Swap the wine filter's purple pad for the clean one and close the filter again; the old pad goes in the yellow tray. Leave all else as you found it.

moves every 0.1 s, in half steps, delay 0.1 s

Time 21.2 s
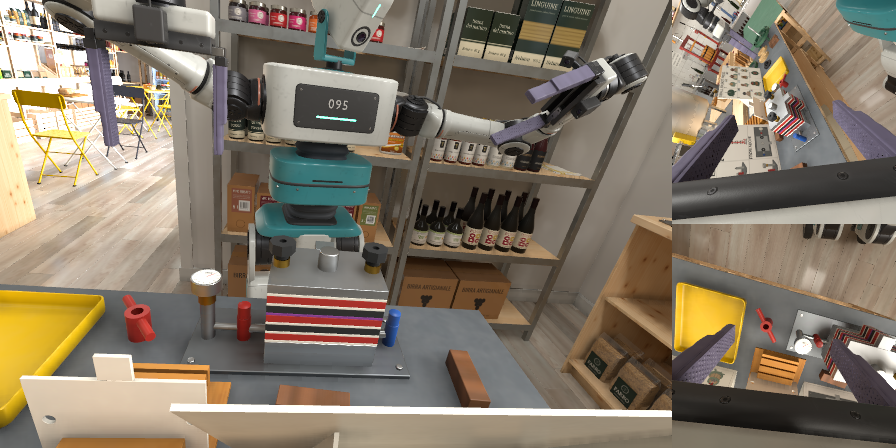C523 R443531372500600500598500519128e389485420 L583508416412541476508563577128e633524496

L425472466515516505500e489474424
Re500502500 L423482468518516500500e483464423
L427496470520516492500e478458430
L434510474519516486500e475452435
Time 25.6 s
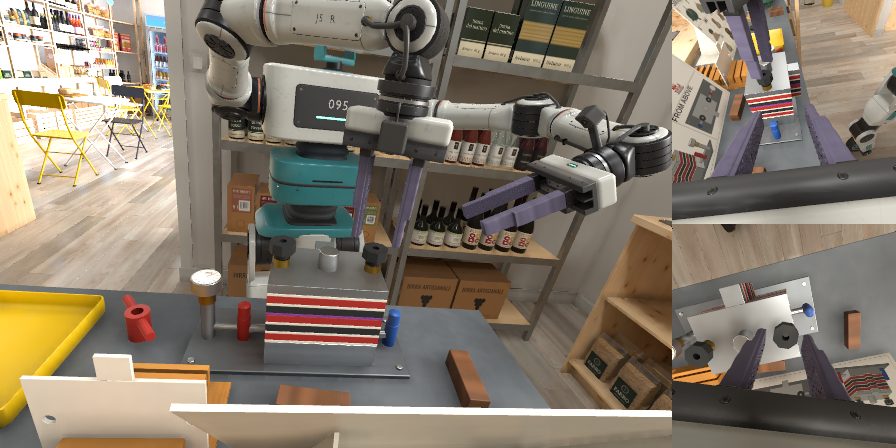C523 R522556361499600500595501469048e458488400 L561546373414550494493500600056e617507453

R500534500e493510492
R500516500
hold
hold
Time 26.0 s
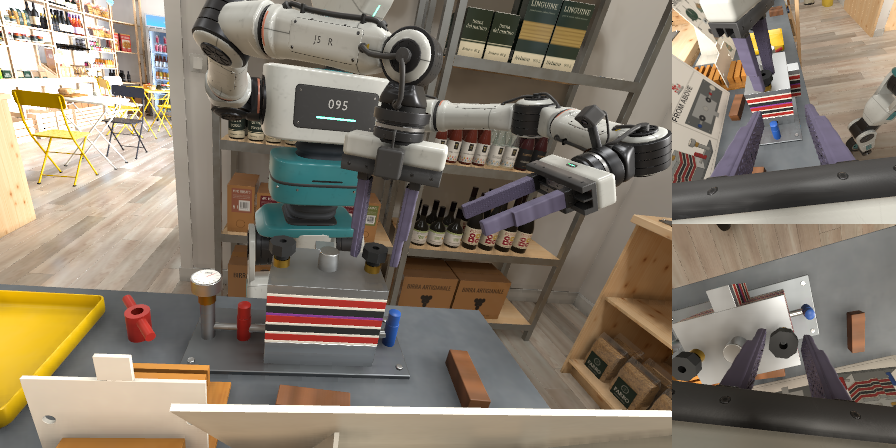C523 R522561361500600500595500468048e457489399 L561546374414550494493500600056e617507453

R500500500500498500460
R500500500500498500460
R500500500500498500460
R500500500500492500500
R500500500500458500500
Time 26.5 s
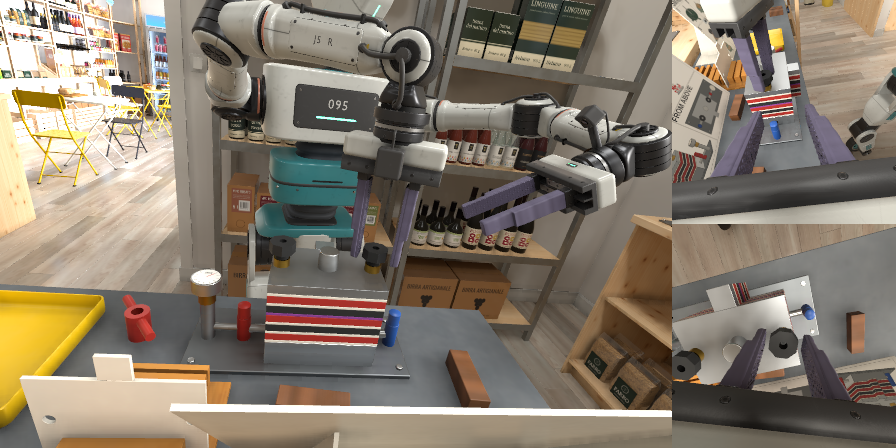C523 R522561361500600500595500469048e457489399 L561546374414550494493500600056e617507453

R500500498500420500465
R500500498500402500500e499510496
R500500498500400500500
R500500498500400500500
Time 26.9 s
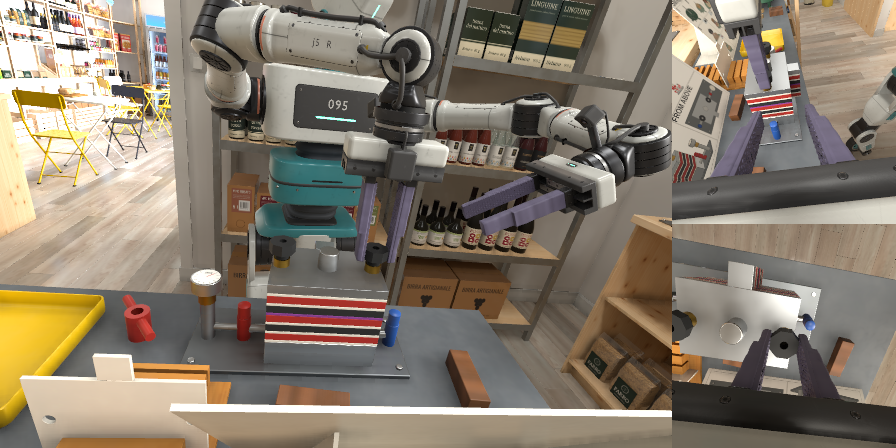C523 R522561361500600500598500519035e456491398 L560546374414550494493500600056e617507453

R500500498500400500500e501508496
R500500498500400500500
R502500498500400500500
R502500498500400500500e498508500
